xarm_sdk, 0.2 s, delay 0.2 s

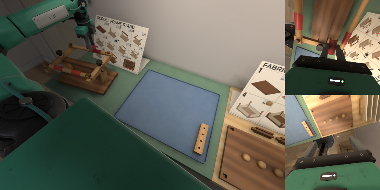R 461 -319 388, 0 0 -100, 0 -100 0, 110. L 466 661 241, 0 0 -100, 90 44 0, 25. Base. Head 37 53. Camera 113 45 650, 48 36 -80, 60 -80 0
right.set_servo_cartesian([461.5, -318.9, 387.8, 180.0, 0.1, 0.0])
right.set_gripper_position(850)
left.set_servo_cartesian([466.2, 661.3, 240.5, 180.0, -0.2, 116.0])
left.set_gripper_position(195)
base.move(0.0, 0.0, 0.0)
head.move(36.6, 52.8)

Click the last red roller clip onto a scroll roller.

right.set_servo_cartesian([461.9, -318.8, 387.7, 180.0, 0.1, 0.0])
left.set_servo_cartesian([478.1, 763.8, 239.8, 179.6, -0.4, 110.8])
left.set_gripper_position(11)
head.move(36.5, 52.8)
